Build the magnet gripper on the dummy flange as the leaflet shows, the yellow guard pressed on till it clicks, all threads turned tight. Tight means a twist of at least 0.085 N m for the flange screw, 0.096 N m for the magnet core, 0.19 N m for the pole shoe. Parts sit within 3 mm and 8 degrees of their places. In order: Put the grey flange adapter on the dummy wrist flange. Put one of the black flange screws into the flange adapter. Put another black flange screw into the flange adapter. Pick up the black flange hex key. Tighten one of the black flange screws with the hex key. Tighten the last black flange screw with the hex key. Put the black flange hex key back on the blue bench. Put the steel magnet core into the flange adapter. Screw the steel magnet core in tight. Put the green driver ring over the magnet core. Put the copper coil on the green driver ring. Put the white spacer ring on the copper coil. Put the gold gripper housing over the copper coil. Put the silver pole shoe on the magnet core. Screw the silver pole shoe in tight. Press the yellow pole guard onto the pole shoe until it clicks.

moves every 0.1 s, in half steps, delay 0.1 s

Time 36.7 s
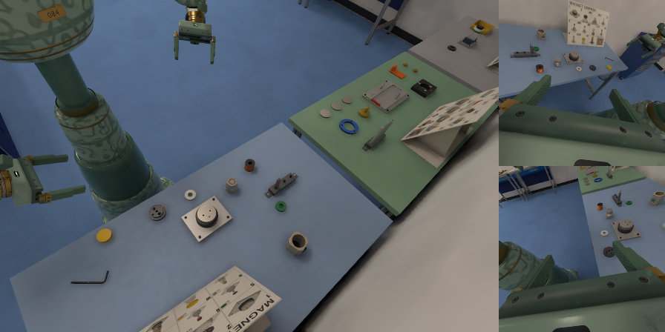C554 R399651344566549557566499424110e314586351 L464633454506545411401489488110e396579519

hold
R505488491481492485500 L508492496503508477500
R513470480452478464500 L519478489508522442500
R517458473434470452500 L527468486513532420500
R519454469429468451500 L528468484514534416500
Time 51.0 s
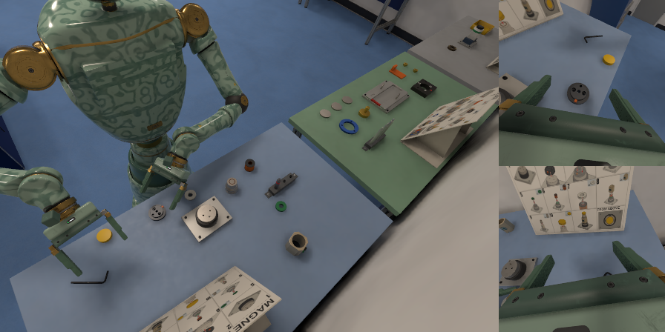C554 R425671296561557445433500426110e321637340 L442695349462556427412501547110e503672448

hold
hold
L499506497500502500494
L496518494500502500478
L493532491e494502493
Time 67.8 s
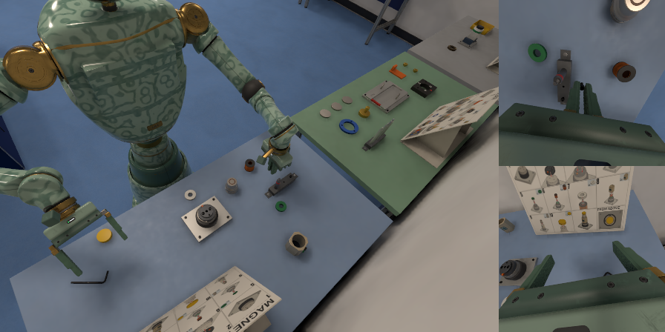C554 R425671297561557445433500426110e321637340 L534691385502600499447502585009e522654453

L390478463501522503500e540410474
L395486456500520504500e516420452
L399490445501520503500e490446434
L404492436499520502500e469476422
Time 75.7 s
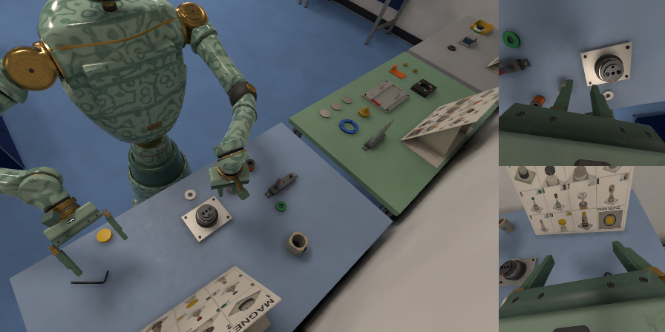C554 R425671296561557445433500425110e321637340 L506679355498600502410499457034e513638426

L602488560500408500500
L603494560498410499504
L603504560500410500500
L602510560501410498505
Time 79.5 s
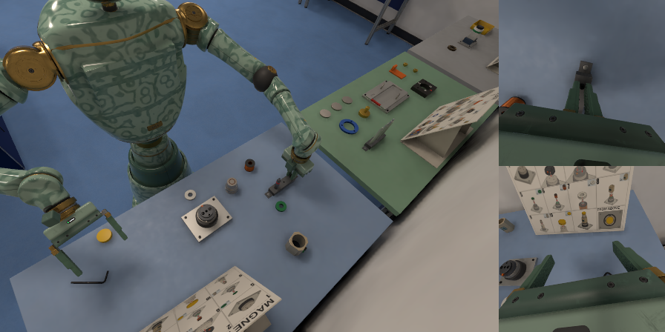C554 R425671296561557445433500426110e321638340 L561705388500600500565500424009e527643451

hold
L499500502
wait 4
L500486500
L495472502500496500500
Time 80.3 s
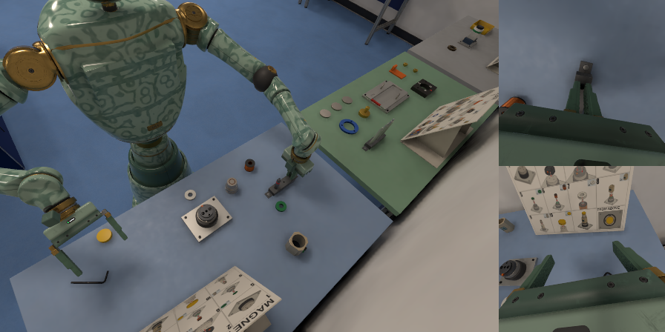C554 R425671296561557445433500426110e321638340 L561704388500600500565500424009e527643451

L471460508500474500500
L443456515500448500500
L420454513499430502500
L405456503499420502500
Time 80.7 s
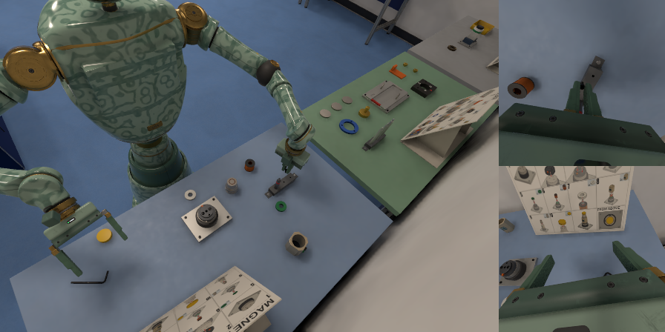C554 R425671297561557445433500425110e321638340 L550695390501600499587499451009e531640460

L397464489499416502500
L396470476499416504500
L396476465499416504500
L397480457499416502500
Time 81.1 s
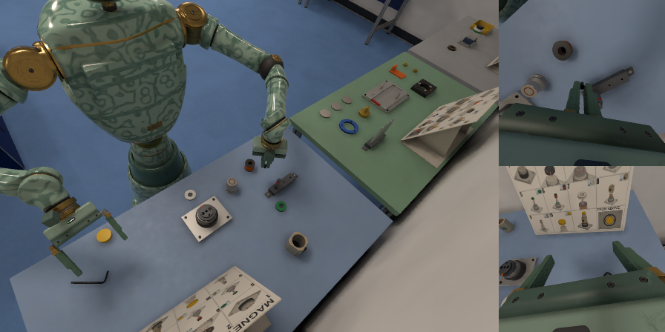C554 R425671296561557445433500426110e321638340 L527689386500600500599500512009e531636457

L399484449499416502500
L402488442497416503500
L407494435497414503500
L413496431499416502500
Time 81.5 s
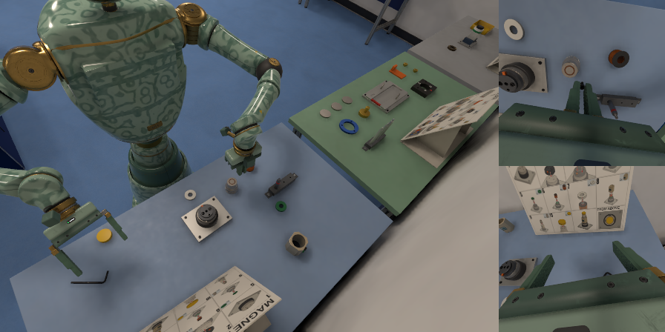C554 R425671296561557445433500426110e321638340 L506687374500600500572500570009e527631442

L420498423497416501500
L428502418497416501500
L441508412497418501500
L455510410497422501500
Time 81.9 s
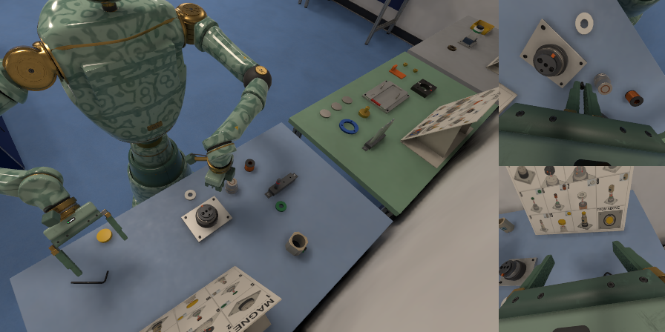C554 R425671296561557445433500426110e321638340 L491687355500600501516499599009e513627422

L472508427497438501500
L486506452496460499500
L496502477496480499500
hold
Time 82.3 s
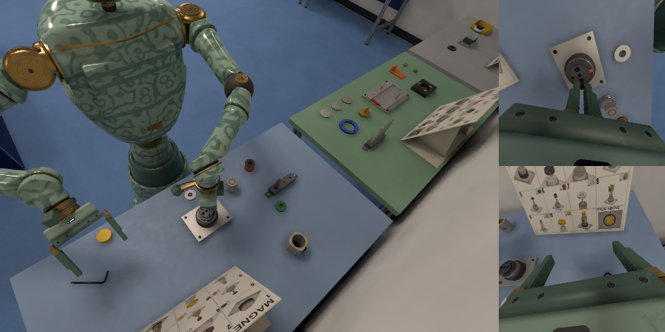C554 R425671296561557445433500426110e321638340 L487689344500600500483500599009e502626413

L502500501
hold
hold
hold
L481508489504500501500
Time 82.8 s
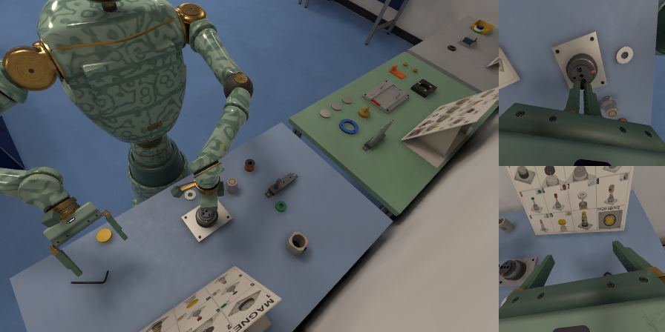C554 R425671296561557445433500426110e321638340 L487689344500600500483500599009e503626413

L464518476506500500500
L470518482504500500500
L489514494
L502514501
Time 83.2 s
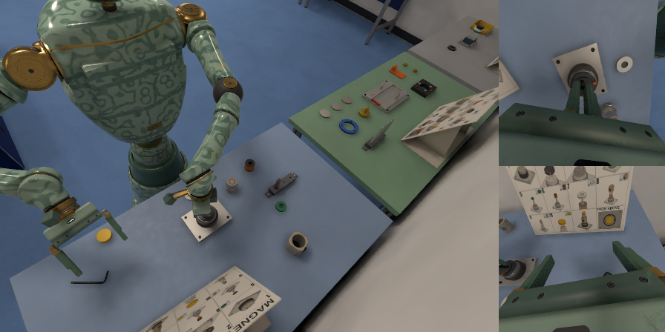C554 R425672296561557445433500426110e321638340 L482692340500600503483497598009e494628409

L501514503
L497514501
L498512499
L500506500
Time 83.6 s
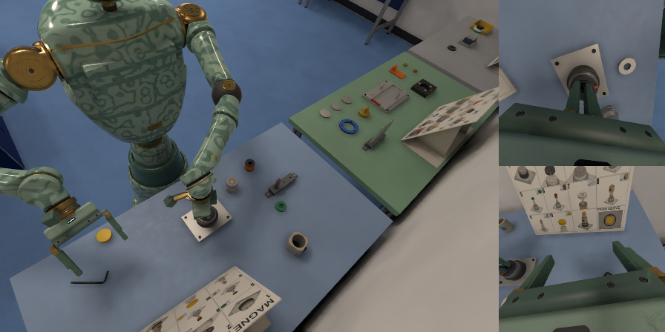C554 R425671296561557445433500426110e321638340 L482695340500600503483497598009e493630409

L499506502
hold
hold
L499500502
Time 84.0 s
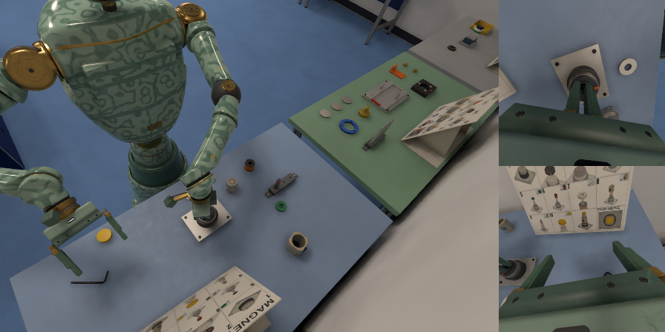C554 R425671297561557445433500426110e321638340 L482695340500600503483497598009e494630409

L499496502
L500496500
hold
L500502500
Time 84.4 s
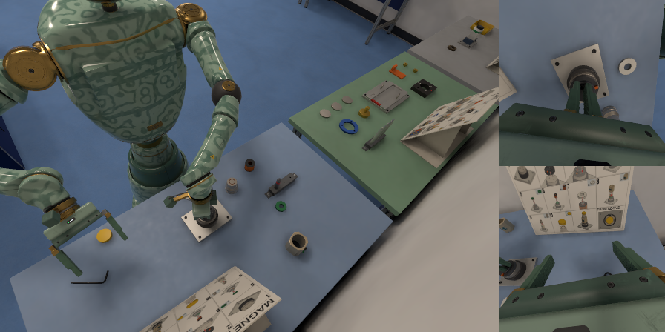C554 R425671296561557445433500426110e321638340 L482695340500600503483497598009e494630409

L500506500
L499506502
hold
hold
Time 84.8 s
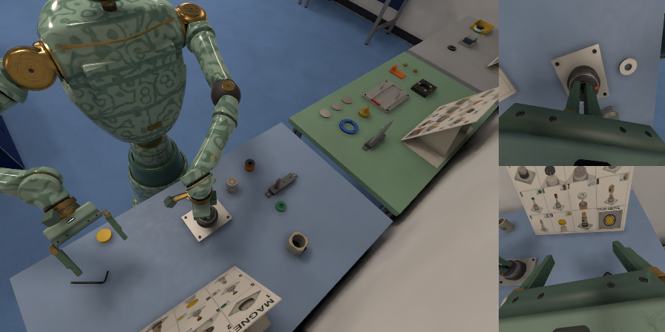C554 R425671297561557445433500426110e321638340 L482695340500600502483498598009e494630409

L499500502
L500496500
hold
hold
L499502502
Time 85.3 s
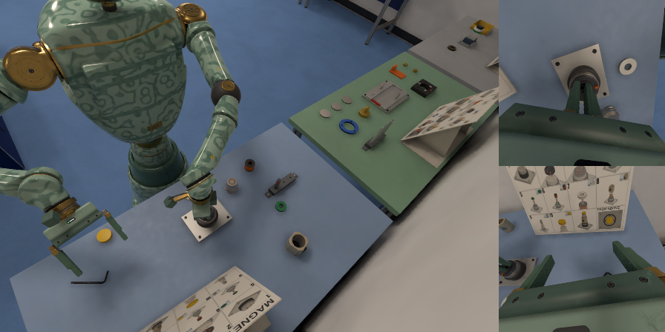C554 R425671296561557445433500426110e321638340 L482695340500600503483497598009e493630408

L499506502
L499506502
hold
L499506502500500500500
hold
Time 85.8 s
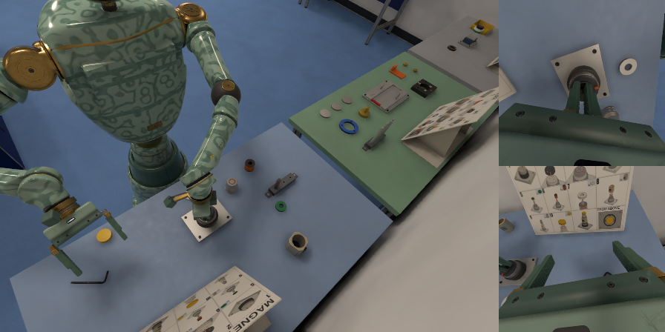C554 R425671297561557445433500426110e321638340 L482695340500600502483498598009e494630409

L499504502
L499500502
L500496500
hold
L501496503
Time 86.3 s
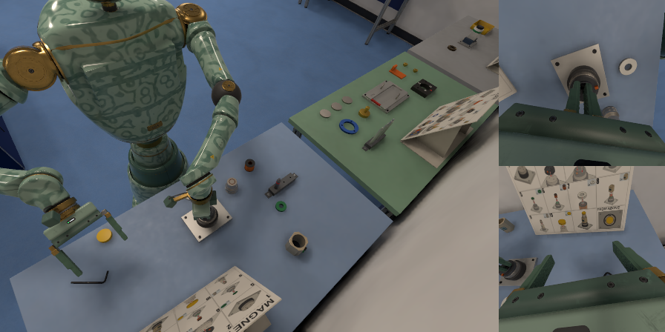C554 R425671296561557445433500426110e321638340 L482695340500600503483497598009e494630409

L501502503
L501508503
hold
L500502500
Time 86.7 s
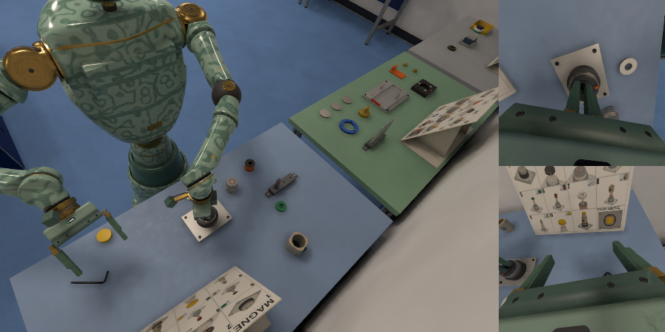C554 R425671296561557445433500426110e321638340 L483696340500600502483498598009e494630409

hold
hold
L500500500500500500510
L500500500500500500495
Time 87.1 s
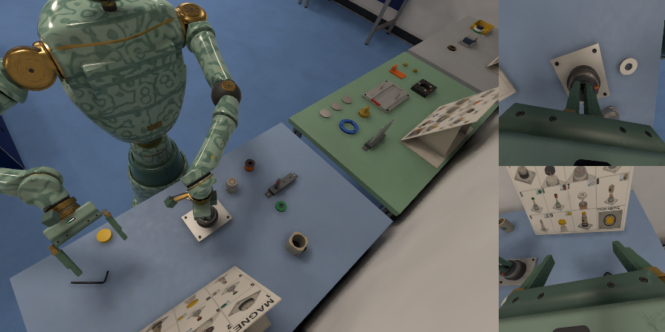C554 R425671297561557445433500426110e321638340 L483696340500600503483498598009e494630409

L499498502
L497498503500508500489
L497498501502546501500
L497498501501588503500
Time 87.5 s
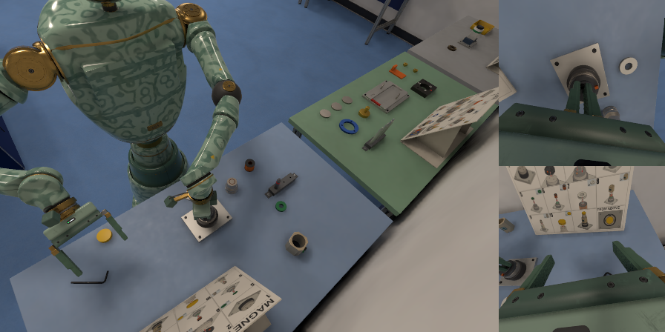C554 R425671296561557445433500426110e321638340 L483696340500600503490497599008e494631409

L497498501501606503500
L497498501501612503500
L497498503501612503500
L497498503501610503500
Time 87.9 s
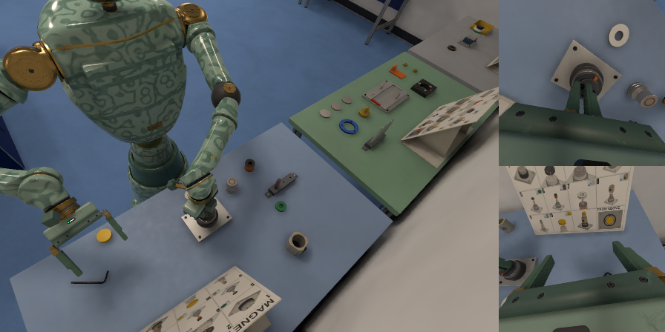C554 R425671296561557445433500426110e321638340 L482696340500600502565498576008e493633409

L499498504503610503500
L499498504503610503500
L499498504501610503500
L499498504501610503500
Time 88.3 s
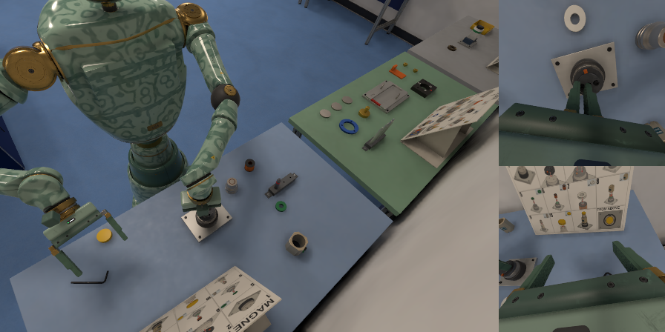C554 R425671296561557445433500426110e321638340 L482696340500600502600500502008e493635410

L499498504502610501500
L499498504502610501500e496498499
L500498504504610501500
L501498503503610503500
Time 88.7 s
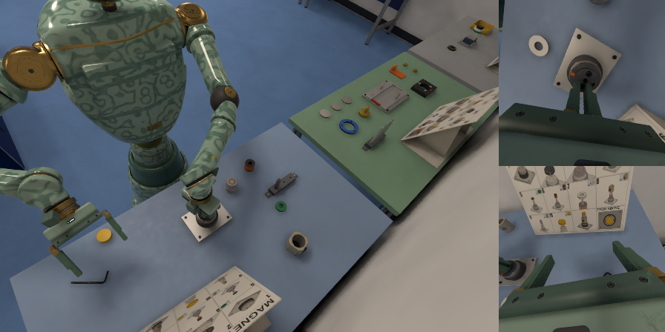C554 R425671296561557445433500426110e321637340 L482696340500600502569501427008e492636410

L501498503501610503500
L501498503501610503500
L501498503501610503500
L501498503501610503500
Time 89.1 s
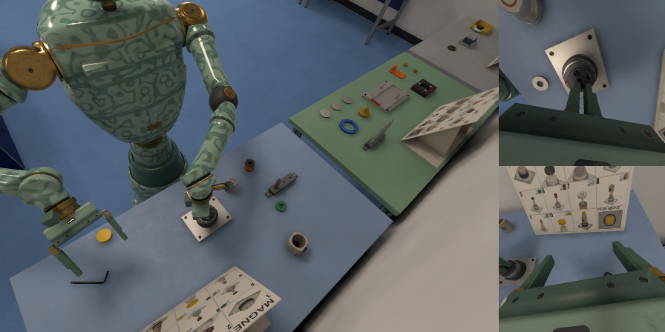C554 R425672296561557445433500426110e321637340 L482696340500600503491503400008e491637410

L501498503501610503500
L501498503501610503500
L499498502499610502500
L499498502499610502500
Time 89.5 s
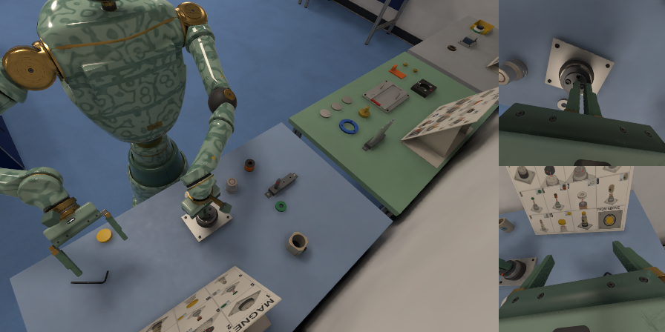C554 R425671296561557445433500426110e321637340 L482696340500600503420501441008e491639410

L499498502501610503500
L499498502501604503500
L499498502500564500500
L499498502500522500500
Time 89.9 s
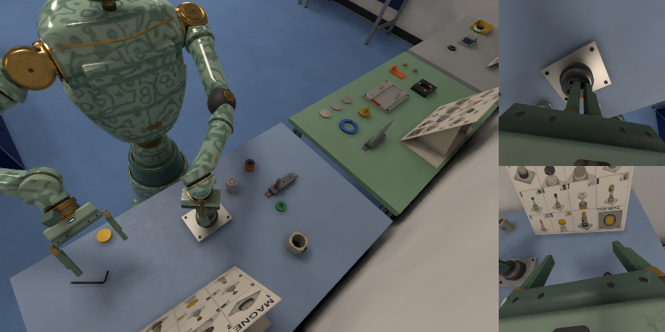C554 R425671296561557445433500426110e321637340 L482696340500600502401500514008e490640410

hold
hold
L499498502500500500514
hold
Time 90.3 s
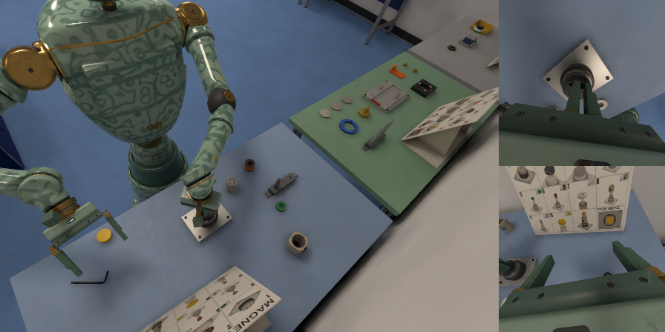C554 R425671296561557445433500426110e321637340 L482696340500600502402500518009e490640410

hold
hold
hold
hold
R493514497528520493500 L500484500
